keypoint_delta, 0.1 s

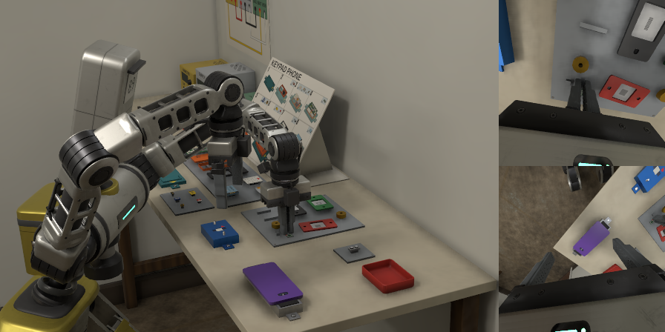R -70 638 1520, 0 100 0, 24 0 97, 110. L 47 861 1800, 0 100 0, 93 0 37, 6. Base. Camera 873, -2 36 93, 100 5 0

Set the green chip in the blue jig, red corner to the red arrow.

R500500500 L505500487504500502496500498 B500500500
